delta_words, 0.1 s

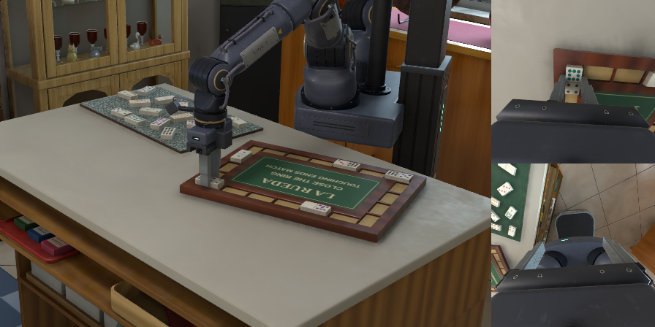R 64 397 2301, 0 100 0, 35 0 94, 110. L -59 677 1567, 0 100 0, 47 0 88, 27. Base. Camera 713, 1 38 92, 100 -3 0

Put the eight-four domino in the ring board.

R right 0 tipaway 0 L down 4 close 12 B500500500
